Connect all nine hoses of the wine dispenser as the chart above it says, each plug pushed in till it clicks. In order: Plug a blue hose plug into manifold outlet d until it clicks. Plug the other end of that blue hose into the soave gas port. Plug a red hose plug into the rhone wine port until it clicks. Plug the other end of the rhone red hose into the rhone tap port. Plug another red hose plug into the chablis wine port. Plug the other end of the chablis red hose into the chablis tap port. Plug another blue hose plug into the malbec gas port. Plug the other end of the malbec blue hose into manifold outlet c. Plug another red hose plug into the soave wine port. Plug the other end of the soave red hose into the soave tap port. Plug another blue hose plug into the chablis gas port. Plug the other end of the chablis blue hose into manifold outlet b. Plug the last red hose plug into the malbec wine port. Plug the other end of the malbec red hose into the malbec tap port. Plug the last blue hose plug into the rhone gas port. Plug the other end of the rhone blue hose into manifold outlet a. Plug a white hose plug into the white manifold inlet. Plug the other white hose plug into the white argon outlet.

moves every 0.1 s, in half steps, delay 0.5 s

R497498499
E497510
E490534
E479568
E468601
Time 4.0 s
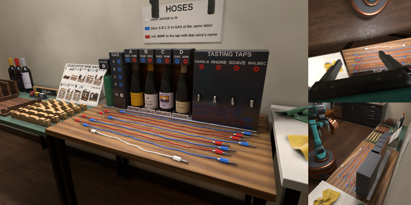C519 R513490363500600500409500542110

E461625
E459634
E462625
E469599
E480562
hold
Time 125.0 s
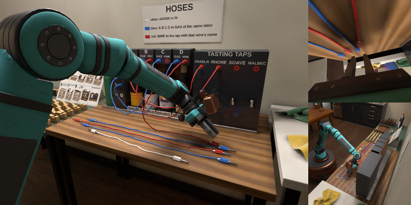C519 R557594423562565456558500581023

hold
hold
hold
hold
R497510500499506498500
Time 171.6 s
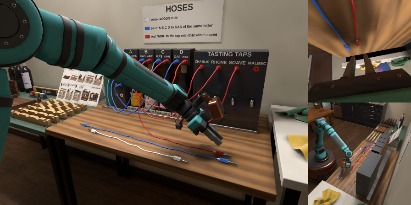C519 R556593407570565470540500592025

R498512501499502498500
R496526502
R496538502
R498536501500502500500
R497530499
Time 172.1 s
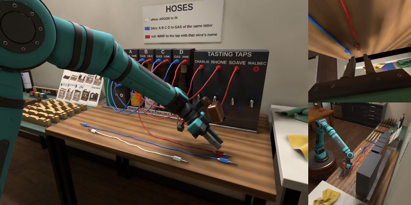C519 R556596407568565465546500589025

R497524499
hold
hold
hold
R497498499500500500476
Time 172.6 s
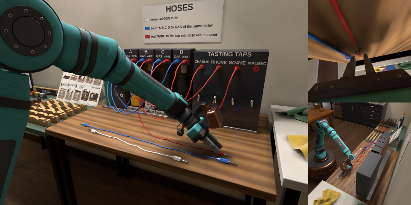C519 R556602407568564464547500588025

hold
hold
hold
R500494500
R500468500500498500500
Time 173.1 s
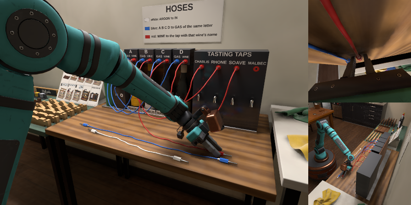C519 R556604407568564464547500588025

R499440498500494500500
R495418496499480498500
R494416492499466498500
R494422492499456498500
R498428490502450499500
R506426494502448499500
R514416498502448499500
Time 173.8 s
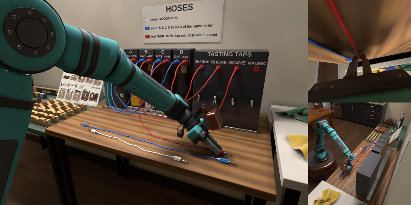C519 R556601407568564464546500589015

R525404501500448500500
R535394504500448500500
R540386506500448500500
R544384507502448500500
R545382508502448498500
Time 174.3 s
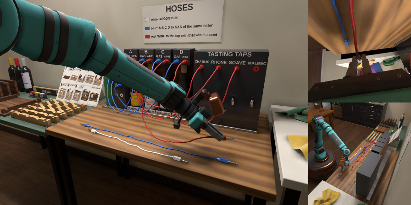C519 R556586406575564485520500598015

R545384507502448498500
R544384506500448498500
R542386507501450498500
R544394513501450498500
R547402523501450498500
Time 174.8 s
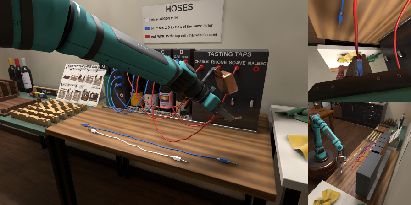C519 R563566407575565512484501599015

R552418538501450498500
R554432552501450498500
R557452571501450498500
R561470582501452498500
R561488595503456497500
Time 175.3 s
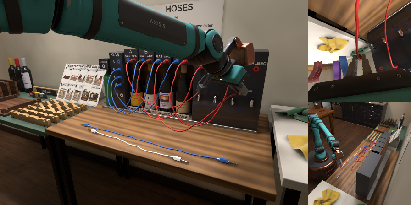C519 R572544409567565537451500587015

R558502598504462499500
R550510588504468499500
R540510572502476499500
R526506550502482499500
R513502531
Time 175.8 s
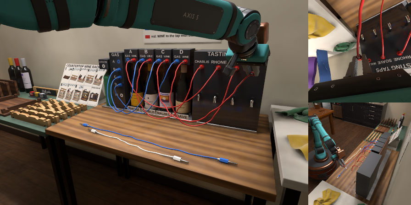C519 R585531421549564559422501563015

R506500515502494499500
R501498506
hold
hold
hold
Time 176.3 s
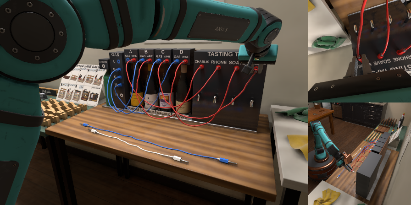C519 R594533436537563568412500548015

hold
hold
R497496499
hold
R499496503
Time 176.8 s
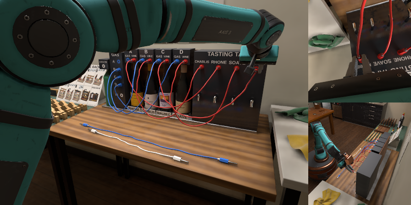C519 R595534438536563569411500545015

R503496510502498499500
R507498519
R513498525
R512498528
R513494530502500499500
R512496528
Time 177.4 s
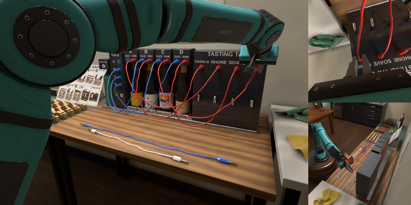C519 R595534439536563569411500546015

R513496529
R513496531
R514496533
R514498533
R509500522504500498500
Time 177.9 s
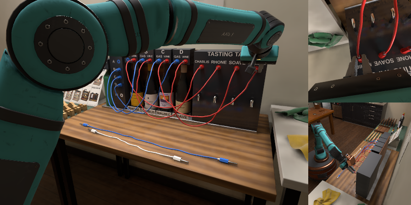C519 R598534443535562570411500545015

R501498506
R499498503
hold
hold
hold
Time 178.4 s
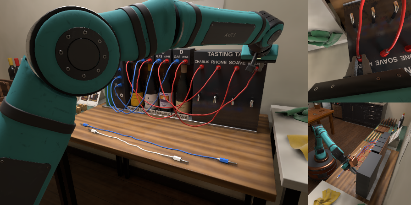C519 R600534448536563569411500545015

R496498502
R496498500502500499510
hold
hold
hold
R495492494
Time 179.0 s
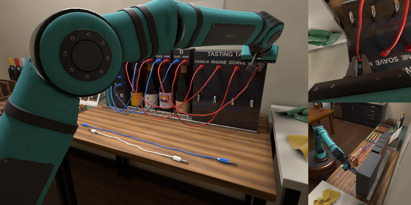C519 R600534448535562570411500545015

R487488479
R477482458498500501500
R462470428
R448462405496502502500
R439460387496506502500
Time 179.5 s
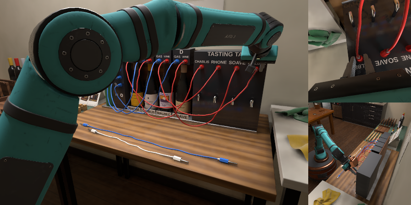C519 R600534449535562570411500545025

R433464379496512502500
R426476378496522502500
R424490382496532502500
R425506393498540501500
R429518407497546499500
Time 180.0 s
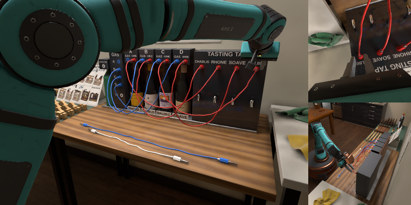C519 R595530437535563570411500545025

R437532422497548500500
R441542434497550500500
R449552446500550500500
R453562457500550500500
R459572467500550500500
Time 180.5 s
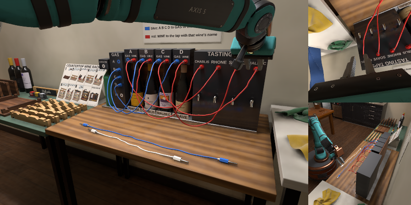C519 R580527414546564561421499561025

R463580477498550499500
R466586482498550499500
R467588486498550499500
R469590487500550500500
R470590488500550500500
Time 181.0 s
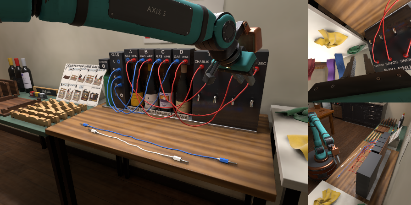C519 R570537402564564542446499584025

R472592488500552500500
R471592490500552500500
R475592491500552498500
R476592491500550498500
R480594492498550500500
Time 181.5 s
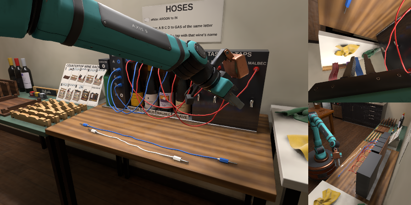C519 R563556398574565517477500597025

R481592494498550500500
R485588496498548500500
R487582497500544500500
R491566499500536500500
R493550498500528500500
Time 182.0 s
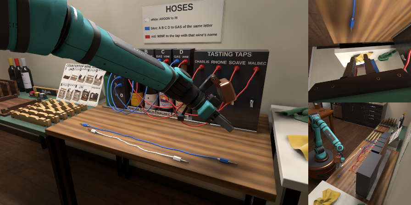C519 R558577396576564488516500599025

R496532500500520500500
R497518499
R497508499500506500500
hold
hold
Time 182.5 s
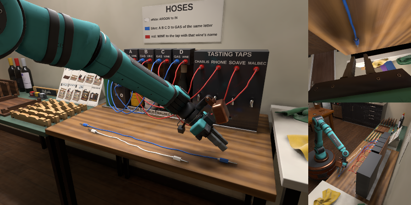C519 R556593396569564467543500590025

hold
R499512498
R500528500
R500538500500498500500
R500540500
R497532499
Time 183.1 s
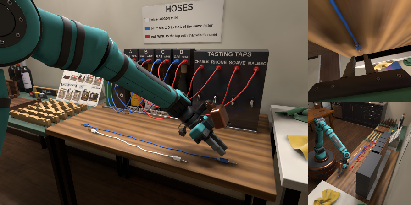C519 R556596396567564463548500588025

R497524499
R497514499500500500500
hold
hold
R497498499500500500475
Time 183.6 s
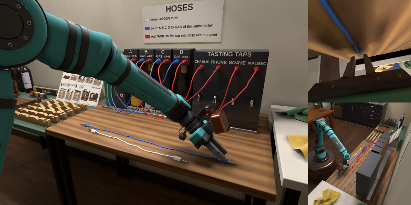C519 R556601396567564463548500588025

hold
hold
hold
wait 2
R499492498
R497470499
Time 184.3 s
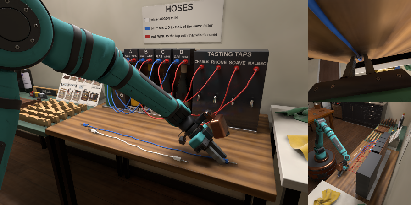C519 R556604396567564463548500588025

R495440503498496501500
R483410511493486504500
R475394520487474505500
R465394529481464507500
R461396534479460507500
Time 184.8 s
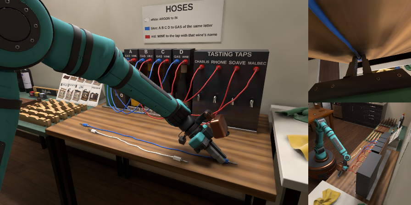C519 R556604396567564463548500588015

R457400537479458506500
R455400536479456505500
R456400537478456502500
R453402538478456501500
R444402544478456499500
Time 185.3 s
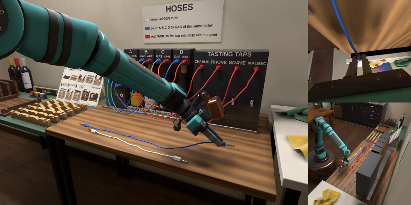C519 R552585400570564469532510594015

R432406552476458500500
R417410562478460498500
R407420570480462497500
R396432574484466496500
R391442579484470498500
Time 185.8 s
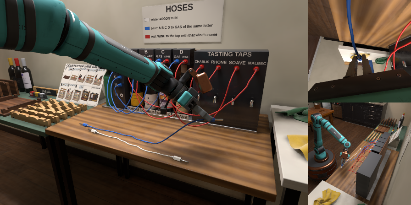C519 R544568407576562480505524597015

R386450579486474497500
R386452581488476497500
R386454580488478497500
R387454579489478496500
R387456581489476496500
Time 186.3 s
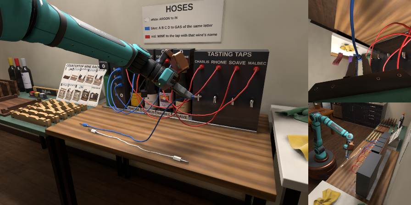C519 R526551421581559493480538590015

R385456582489476496500
R385456581489476495500
R385456581489476495500
R387456581489476495500
R387456579490476494500
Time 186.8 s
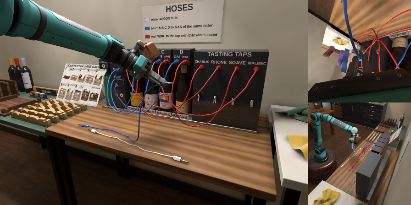C519 R504542437583556501467547582015

R388456582490476494500
R389456583490476493500
R394458589491474492500
R405466597490472490500
R423474608489470488500
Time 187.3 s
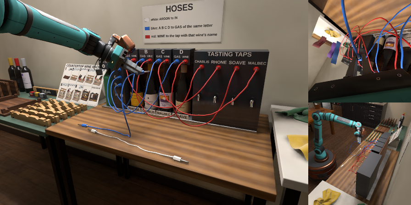C519 R480533454584554510456555571015

R440484618488468487500
R461494623488466486500
R478504624490466484500
R499510620492466485500
R509514613493468485500
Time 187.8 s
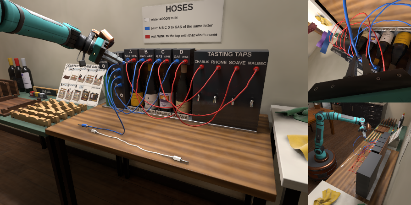C519 R459526472584550521448563558015

R514514597495472486500
R512512576498478489500
R511506552499486494500
R509502532500490496500
R506500515
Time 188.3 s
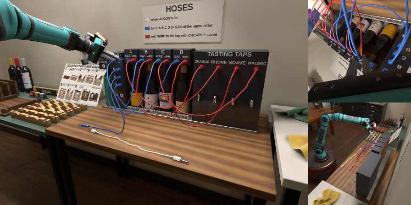C519 R452526497582545536443572540015

hold
hold
hold
hold
hold
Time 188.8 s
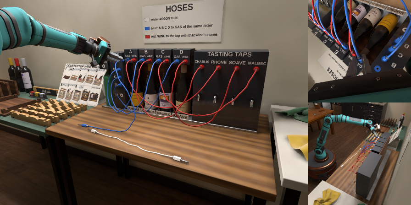C519 R454528511579540546443576531015

R504496495
hold
hold
hold
hold
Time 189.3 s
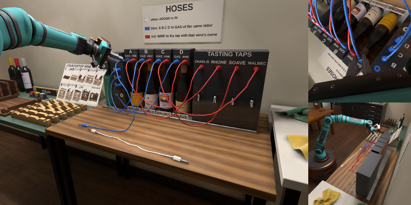C519 R454528511579540546443577530015

R504496500500496500500
R506498503500494500500
R511498512500492500500
R513498520
R516498528
R519498529
R519498531
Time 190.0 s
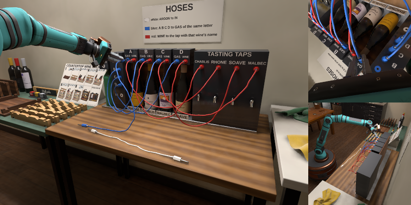C519 R455528511579540546443577530015

R519496531
R521498534
R520498532
R516500523
R507498505
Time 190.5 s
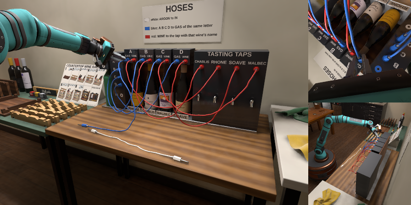C519 R457529516577541549442577528015

hold
R504498500
R504498500
hold
hold
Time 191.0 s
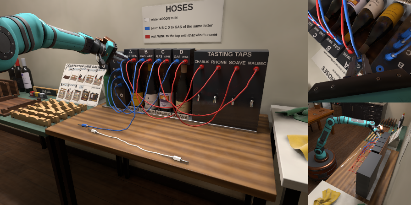C519 R459528520578541548442577528015

R504498498
R503498496500498500510
hold
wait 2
R497494493503500501500
R489488477503502507500
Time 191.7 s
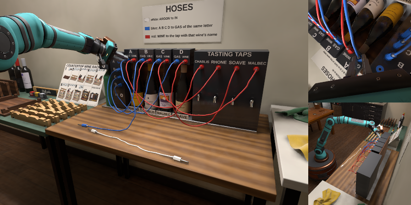C519 R459528520577540549442577528015

R478480455507502514500
R464468422510502526500
R452460399514502533500
R440458382517498539500
R431464378516492541500
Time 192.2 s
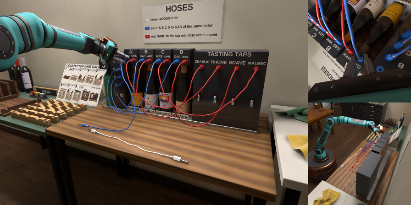C519 R459528520577541549442576528025

R426478381515480539500
R423490390511470537500
R425506404508462529500
R428516420505456524500
R432530434503452522500
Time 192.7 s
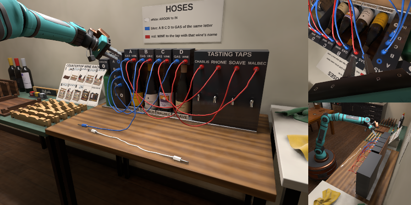C519 R449522501567551554427559535025

R436536444501452520500
R442546454502450520500
R445554464500450518500
R453566474499450520500
R456574481498452520500
